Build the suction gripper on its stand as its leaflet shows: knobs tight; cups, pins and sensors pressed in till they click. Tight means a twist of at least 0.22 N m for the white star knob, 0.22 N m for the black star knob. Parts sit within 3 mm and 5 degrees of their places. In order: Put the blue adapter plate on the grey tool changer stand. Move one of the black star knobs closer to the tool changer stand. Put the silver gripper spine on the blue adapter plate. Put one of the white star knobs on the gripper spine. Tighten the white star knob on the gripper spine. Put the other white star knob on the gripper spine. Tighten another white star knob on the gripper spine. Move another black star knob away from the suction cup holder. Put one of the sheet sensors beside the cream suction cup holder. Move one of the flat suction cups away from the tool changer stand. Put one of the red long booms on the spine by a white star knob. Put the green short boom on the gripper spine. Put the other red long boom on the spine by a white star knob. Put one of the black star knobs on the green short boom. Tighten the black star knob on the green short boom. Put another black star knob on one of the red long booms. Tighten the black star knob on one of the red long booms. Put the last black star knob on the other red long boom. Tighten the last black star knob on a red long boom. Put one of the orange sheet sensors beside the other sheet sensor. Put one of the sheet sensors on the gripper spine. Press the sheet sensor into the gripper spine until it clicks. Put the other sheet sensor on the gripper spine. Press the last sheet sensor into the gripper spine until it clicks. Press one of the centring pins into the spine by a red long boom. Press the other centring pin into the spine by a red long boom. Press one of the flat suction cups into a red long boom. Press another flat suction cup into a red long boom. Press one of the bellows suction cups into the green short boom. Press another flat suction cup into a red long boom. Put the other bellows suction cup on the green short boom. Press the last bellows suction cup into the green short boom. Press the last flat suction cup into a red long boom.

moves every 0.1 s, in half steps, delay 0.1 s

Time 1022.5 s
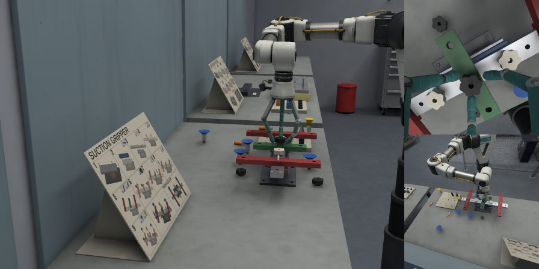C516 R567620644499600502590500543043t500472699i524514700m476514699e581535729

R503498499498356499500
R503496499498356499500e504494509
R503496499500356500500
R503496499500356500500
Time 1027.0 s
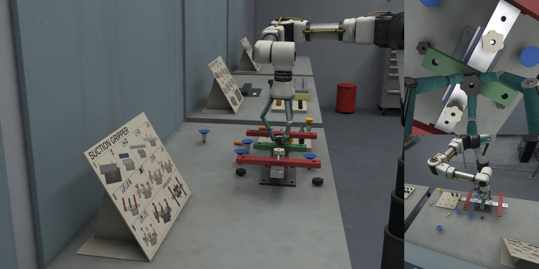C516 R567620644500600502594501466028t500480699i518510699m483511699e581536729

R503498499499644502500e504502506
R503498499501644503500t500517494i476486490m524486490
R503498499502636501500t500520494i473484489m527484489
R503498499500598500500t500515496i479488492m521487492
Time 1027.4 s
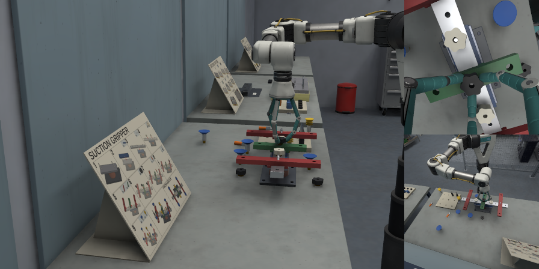C516 R567620644500600501539501408028t500480699i518510699m483511699e582536730

R503496499500554500500
hold
hold
Rt500516495i477487491m522486491
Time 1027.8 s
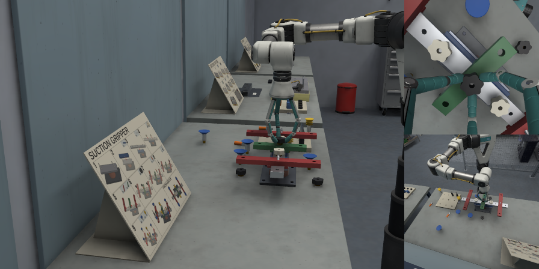C516 R567620644501600501507501400028t500480699i518510699m483511699e582537730

Rt500515495i478488491m520487492
Rt500508498i489494497m510493497
R503498499500498500500t500500501i500500501m500500501
Rt500499500i501500500m499500500
R503498499t500499500i501501500m499501500
R503498499500474500500t500498499i501501499m499501499
R504498497500432500500t500497500i502501500m498501500
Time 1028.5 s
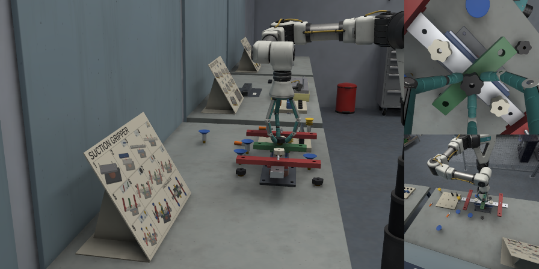C516 R567620644501600501508501400032t500478699i520511700m481512699e582537730

R504498497500392500500t500495500i504502500m495502500
R504498497500368500500i504502500e499494497
R503498499501360498500t500497500
R503498499501358498500
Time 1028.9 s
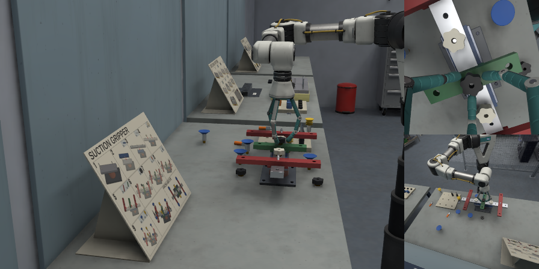C516 R567620644501600501554500416041t500473699i523513700m477514699e582537730

R503496499500358500500
R504496497500356500500e500492500
R504496497500356500500
R504498497500356500500
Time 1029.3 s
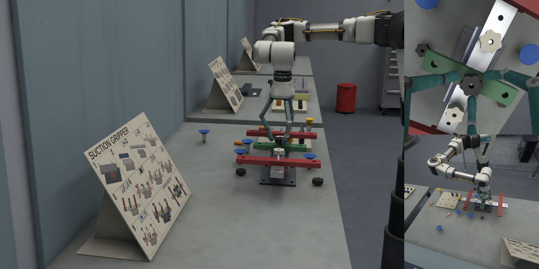C516 R567620644500600501598500483043t500472699i524514699m476514699e581536729

R503498499500356500500
R503498499500356500500e503496504
R503498499501356498500
R503498499501356498500
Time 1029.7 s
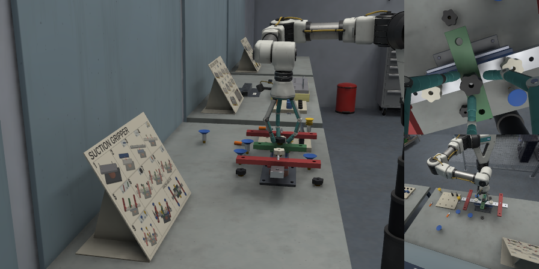C516 R567620644499600501579500561043t500472699i524514699m476514699e581535730

R503500499501356498500
R503498499500356500500e504494511
R503498499500356500500
R501496498500356500500
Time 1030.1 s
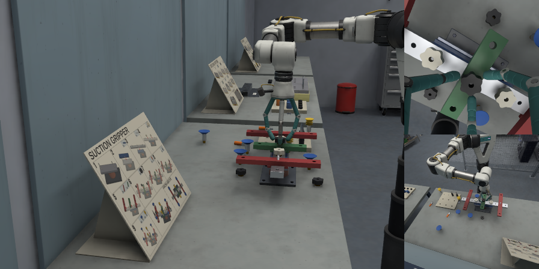C516 R567620644499600501508499600043t500472699i524514699m476514699e581534730

R501496498501356498500
R501496498501358498500
R503498499501358498500e503496508
R503498499501356498500
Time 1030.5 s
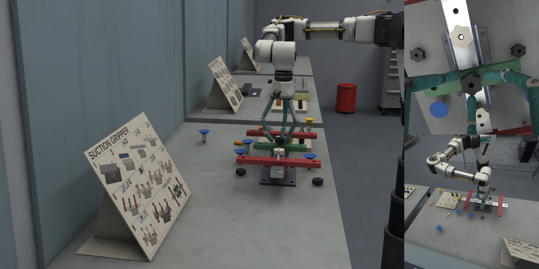C516 R567620644499600500432499574043t500472699i524514699m476514699e582534730

R503498499501356498500
R504498497501356498500
R504498497499356497500e502496505
R504498497499356497500
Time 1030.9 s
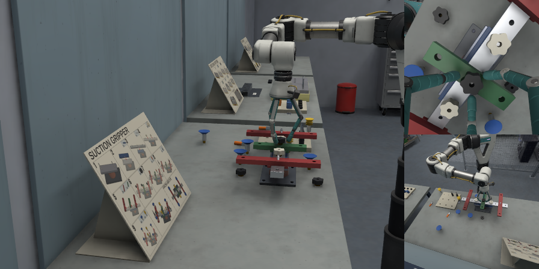C516 R567620644500600500400500500043t500472699i524514699m476514699e582533730

R501498498501380498500
R501498498500426500500
R501498498500466500500
hold
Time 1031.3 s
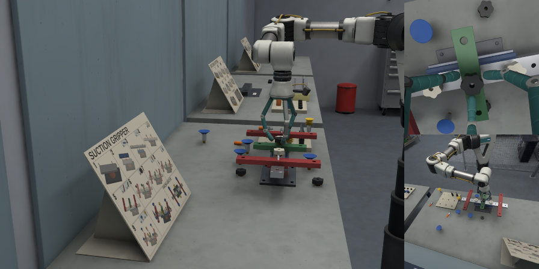C516 R567620644501600500424501436043t500472699i524514699m476514699e581533730

hold
hold
Rt500502500i498499500m502498500
R504498497500510500500t500508500i493496500m507496500
R503498499502548501500t500501500i497499500m502498500
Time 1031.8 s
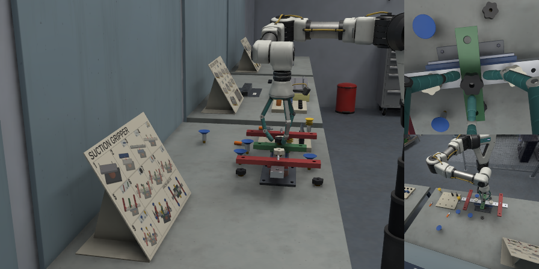C516 R567620644501600500427500432043t500472699i524514699m476514699e581533730

R503498499501590503500t500509498i488493497m512493497
R503498499501622503500t500503500i497499500m503498500
R504498500499636502500i500501500m499500500e504504506
R503498499499642502500t500505498i490496497m509494497
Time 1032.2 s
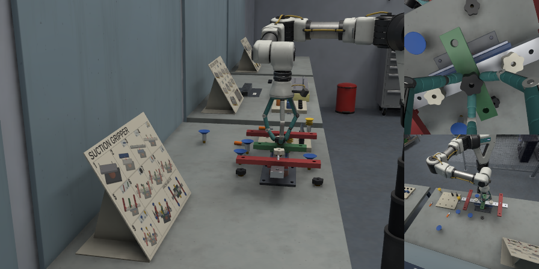C516 R567620644500600500406500466031t500478699i520510699m482511699e581533730

R503498499499644502500t500514495i478489492m520487492
R502498496499644502500t500521492i468483486m529482487e502498505
R504498497499644502500i470484488m528484488
R504496497499644502500i471485488
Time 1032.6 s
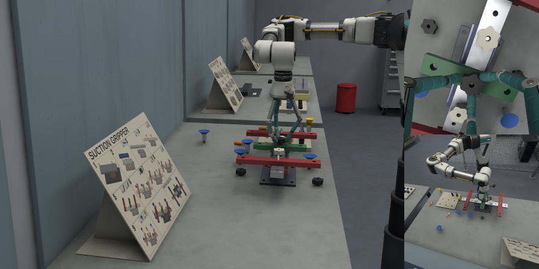C516 R567620644499600500411500546029t500479698i519510699m482510699e582534730

R503496499500646500500t500517495i475487491m524487491
R503496499500646500500t500513497i480490493m519489493
R503498499501644503500
R503498499501644503500t500513496e501500503
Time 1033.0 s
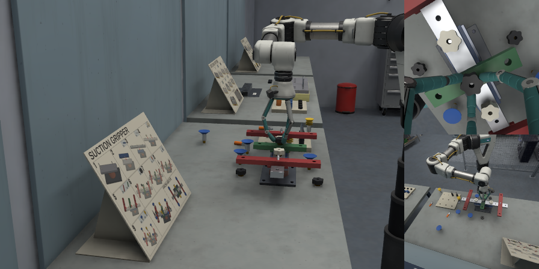C516 R567620644499600500474500597028t500479698i518510699m483510699e582534730

R501498498501644503500t500514496m520490493
R501498498499644502500
R501498498500644500500
R503498499500644500500t500516495i477488491m523488491e501502503
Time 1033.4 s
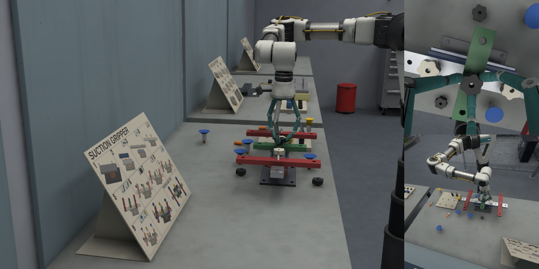C516 R567620644499600501554500584029t500479698i518510699m482510699e581534730

R503498499502644501500t500513496i480489493m520490493
R503498499501644503500
R503498499501644503500
R502498501501644503500i479490492
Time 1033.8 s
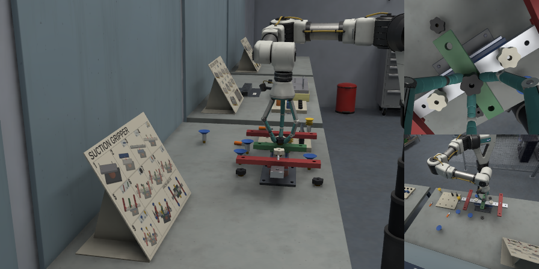C516 R567620644500600502598500518029t500479698i518510699m482510699e581535729

R502498501500646500500e502502501
R502498501500646500500t500514496i478489492m522489492
R503498499500644500500t500517494i475487490m525487490
R503498499501644503500t500519494i472485489m528485489
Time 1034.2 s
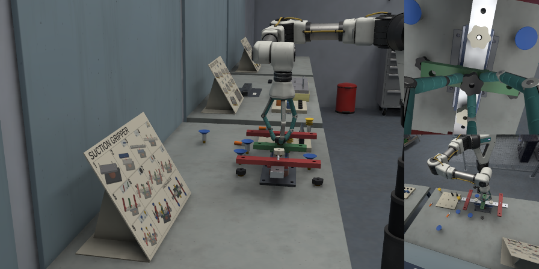C516 R567620644500600501579500439029t500479698i518510699m482510699e581535729

R504498500501636503500t500520493i471484487m529484487
R504496500502598501500t500512496i479489492m520489492
R504496500500554500500
Rt500513496i478488492m522488492
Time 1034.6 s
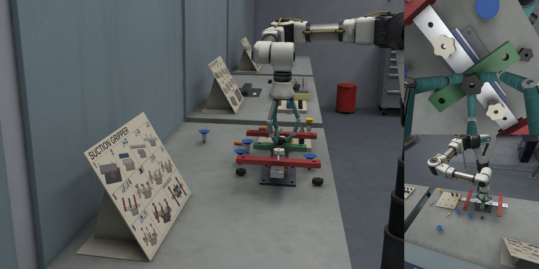C516 R567620644500600501515501401028t500480698i518510699m483511699e582537730

Rt500516495i475486490m525487490
Rt500518494i472485488m528485488
Rt500519494i471484488m529484488
Rt500510497i485492495m515492495
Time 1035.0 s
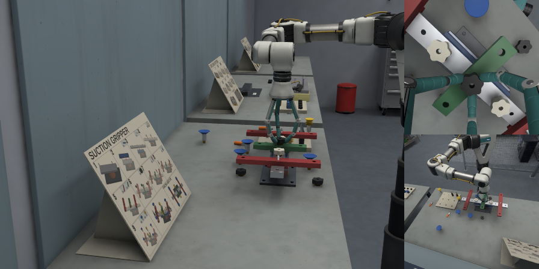C516 R567620644501600501506501400028t500480698i518510699m483511699e582537730

R503496499500498500500t500499500i500500501m500500501
Ri501500500m499501500
Rt500498500i501500500m499501500
R504498497502474501500t500498500i502501499m499501499
R504498497500432500500t500497500m498501500e499494497
